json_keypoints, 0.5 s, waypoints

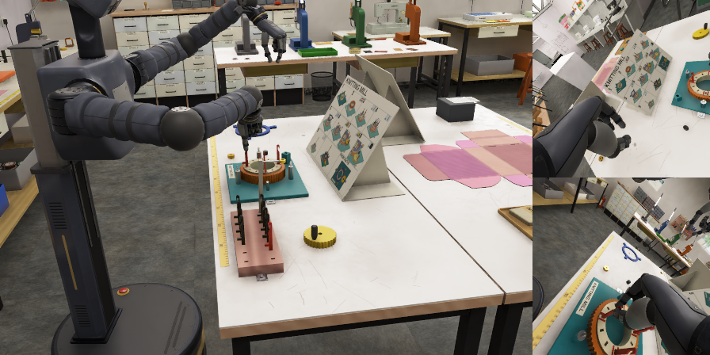R 462 43 116, -1 12 -99, -10 99 12, 0, tips 15 40 124, 16 54 126, 6 45 65, -10 43 57, -22 41 53. L 546 376 317, 0 0 -100, -91 42 0, 5, tips 16 -32 124, 16 -61 125, 6 -44 74, -9 -40 65, -21 -39 59. Base. Camera 597 -1322 629, -5 91 -41, 100 4 -3
{"right": {"points": [463.8, 28.8, 235.4, 463.0, 32.9, 115.1, 461.0, 52.7, 117.4], "thumb": [15.4, 40.2, 124.1], "index": [16.2, 54.4, 125.7], "middle": [6.4, 44.5, 64.8], "ring": [-9.9, 42.6, 57.2], "little": [-21.7, 40.8, 52.6]}, "left": {"points": [545.6, 375.7, 437.3, 534.4, 380.9, 317.3, 557.4, 370.3, 317.3], "thumb": [15.6, -32.0, 124.0], "index": [15.8, -61.0, 125.4], "middle": [5.8, -43.7, 74.2], "ring": [-9.4, -39.8, 65.4], "little": [-21.4, -38.7, 59.3]}, "base": [0.0, 0.0, 0.000]}

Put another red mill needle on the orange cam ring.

{"right": {"points": [463.3, 28.0, 226.3, 462.6, 32.2, 105.9, 460.7, 51.9, 108.3], "thumb": [15.4, 39.0, 124.2], "index": [16.2, 55.4, 125.7], "middle": [6.4, 44.6, 64.8], "ring": [-9.9, 42.8, 56.9], "little": [-21.4, 40.8, 52.7]}, "left": {"points": [545.7, 375.4, 437.3, 534.7, 380.5, 317.3, 557.4, 370.1, 317.4], "thumb": [15.5, -31.9, 124.0], "index": [15.6, -61.1, 124.8], "middle": [5.7, -43.7, 74.3], "ring": [-9.4, -39.8, 65.5], "little": [-20.9, -38.7, 59.1]}}
